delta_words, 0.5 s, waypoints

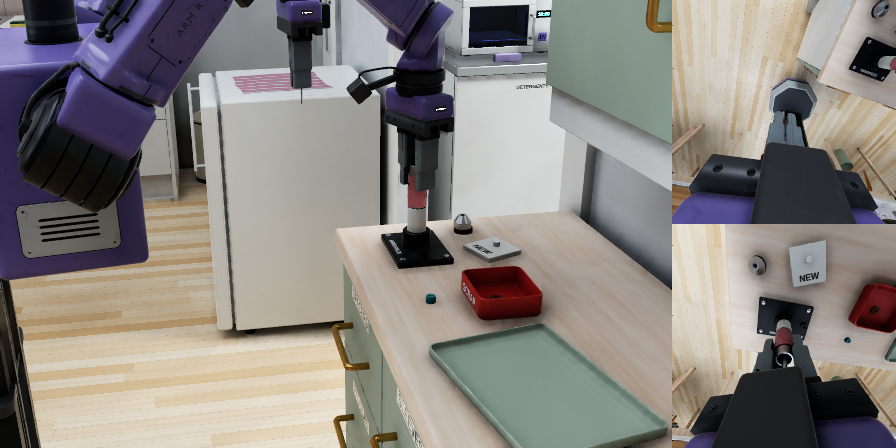R 108 355 1084, 0 100 0, 51 0 -86, 26. L -59 250 1271, 0 100 0, 29 0 -96, 5. Base. Camera 467, -1 36 93, 100 2 0

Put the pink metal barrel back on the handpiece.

R down 2 cw 58 close 26 L right 1 close 5 B500500500
